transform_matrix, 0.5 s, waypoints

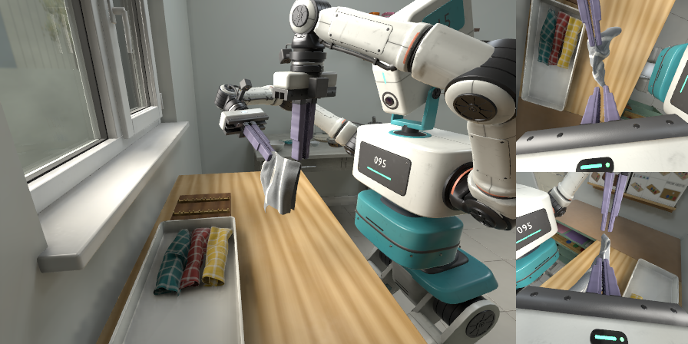R 446 -40 285, -29 82 -49, 94 34 0, 3. L 408 69 317, 2 -5 -100, -94 -34 0, 8. Base. Camera 633 606 485, -22 -91 -34, -97 24 -1
right matrix: -0.167 0.941 -0.294 0.446 0.458 0.338 0.822 -0.040 0.873 0.003 -0.487 0.285; gripper: 0.003
left matrix: 0.338 -0.941 0.016 0.408 -0.939 -0.338 -0.053 0.069 0.056 0.003 -0.998 0.317; gripper: 0.008
base: 0.000 0.000 0.000

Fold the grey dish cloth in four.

right matrix: -0.167 0.941 -0.293 0.446 0.457 0.337 0.823 -0.040 0.874 0.003 -0.487 0.285; gripper: 0.001
left matrix: 0.337 -0.941 0.016 0.408 -0.940 -0.337 -0.054 0.069 0.056 0.003 -0.998 0.317; gripper: 0.009
